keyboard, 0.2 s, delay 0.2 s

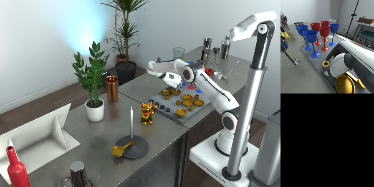R 264 1078 1858, 14 85 51, 97 0 -25, 17, tips 21 40 177, 22 95 178, 9 62 106, -14 57 94, -31 55 84. Base. Camera 1115, 0 53 85, 100 0 0

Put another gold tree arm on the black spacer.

> x8 thumb 0 -3 0 index 0 -3 0
